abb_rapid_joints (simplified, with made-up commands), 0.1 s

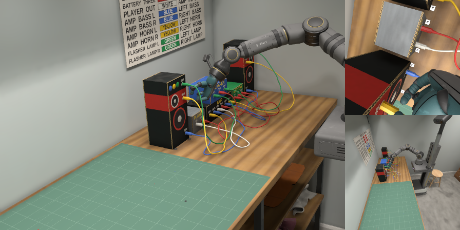R joints 38 63 70 85 138 -34 -34, 630 179 175, 52 84 -17, 0 -20 -98, 7, tips 14 26 90, 15 53 92, 6 38 53. Torso joints 547. Base. Camera -136 1420 664, 53 -77 -35, -84 -54 -7
MoveAbsJ [37.6,63.2,70.2,85.3,137.9,-33.5,-34.3], v10, fine, tool0;
g_MoveTo 6.7;
Set_thumb [13.9,26.0,89.6];
Set_index [15.0,52.9,91.5];
Set_middle [5.6,37.7,52.7];
Set_torso [547.0];
Set_base [0.0,0.0,0.0];

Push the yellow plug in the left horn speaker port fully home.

MoveAbsJ [41.5,64.1,74.7,83.2,138.6,-45.1,-45.1], v200, fine, tool0;
g_MoveTo 9.0;
Set_thumb [13.9,23.0,90.5];
Set_index [14.0,55.9,91.5];
Set_middle [5.6,35.6,58.7];
Set_base [-0.2,-0.1,0.0];
